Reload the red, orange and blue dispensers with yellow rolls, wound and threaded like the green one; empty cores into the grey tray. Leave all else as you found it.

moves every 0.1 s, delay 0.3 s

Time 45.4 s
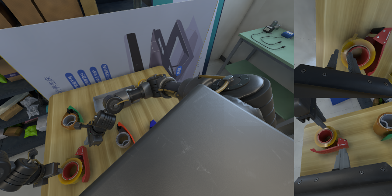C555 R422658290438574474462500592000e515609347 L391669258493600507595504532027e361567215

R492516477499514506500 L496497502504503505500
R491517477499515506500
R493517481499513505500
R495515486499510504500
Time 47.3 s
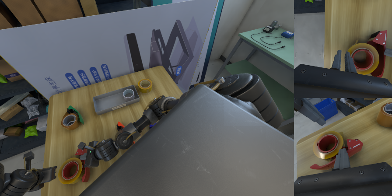C555 R415671275422562494492500600000e518628326 L386664260476594525596518522012e359566210

L501502503499501498500
L502504507497502497500
L504506513494504495500
L506507519492505494500
L508509523489507492500
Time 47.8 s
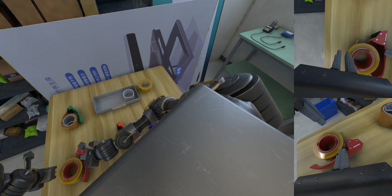C555 R415671275422562494492500600000e518628326 L386665261477594525596518521012e359566210

L509510526488508491500
L509511525488507491500
L508511522489506492500
L506511517492505494500
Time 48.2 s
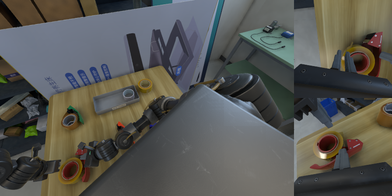C555 R415671275422562494493500600000e518628326 L389668267487598516599511513012e361566219

L504511511495504496500
L502513505
L500514502
L498512500
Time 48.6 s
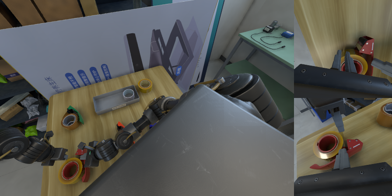C555 R415671275422562494492500600000e518628326 L392672276498600502600502503012e367568232

L498510500
L499508500
L500505501
L500502501
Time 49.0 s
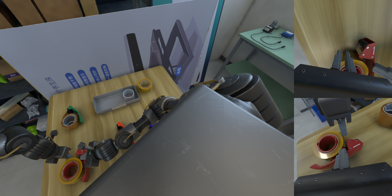C555 R415671275422562494492500600000e518628326 L393676277500600500600500501012e369571234

hold
L499501500500500500488
hold
hold
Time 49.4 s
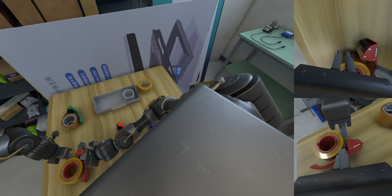C555 R415671275422562494492500600000e518628326 L393679277500600500600500501012e369573234

L499500501
hold
hold
L499501502
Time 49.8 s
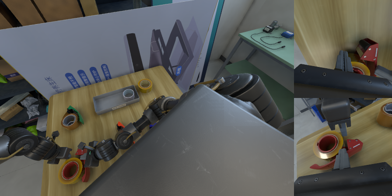C555 R415671275422562494492500600000e518628326 L393679277500600500600500501000e369573234

L499501503
L499501507500499500500
L499500511500498500500
L500500518500497500500
L502501524500495500500
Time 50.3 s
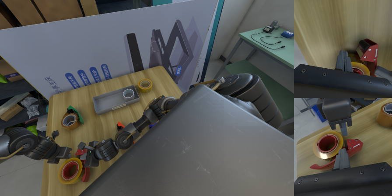C555 R415671275422562494492500600000e518628326 L392679278500600500600500501000e369573235

L504501529500493500500
L505501531500492500500
L505501532500492500500
L505501533500492500500
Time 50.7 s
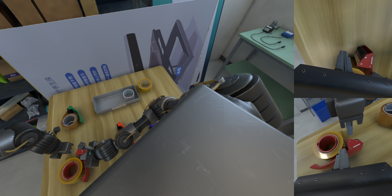C555 R415671275422562494493500600000e518628326 L393679284500600500600500505000e372573239

L505501533500492500500
L505500533501492501500
L505500530501492501500
L504500527501493500500
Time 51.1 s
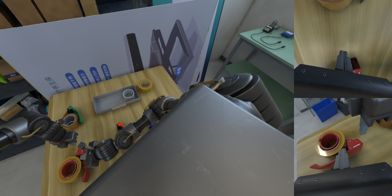C555 R415671275422562494493500600000e518628326 L395679296500600500599500517000e380575249

L503501519500495500500
L501501512500496500500
L500501503500497500500
L499501495500497500500
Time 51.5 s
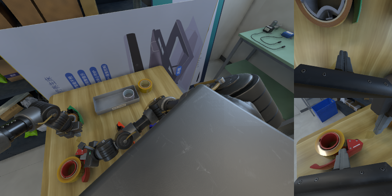C555 R415671275422562494493500600000e518628326 L397679307499600500597501526000e389577258

L498501487500495500500
L498501482501494500500
L498501478501493500500
L498501476500492500500
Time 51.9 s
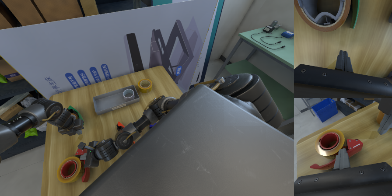C555 R415671275422562494492500600000e518628326 L398679310499600500595501532000e391577259

L498501476500492499500e483499482
L498501477500493499500
L499501479500494500500
L501501481499495500500
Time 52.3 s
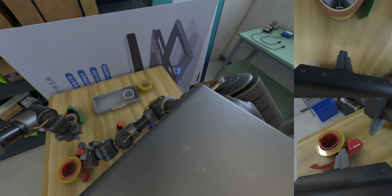C555 R415671275422562494492500600000e519628326 L397679302499600500591501541000e383578252

L502501486
L503501490
L503501494500499500500
L502501497
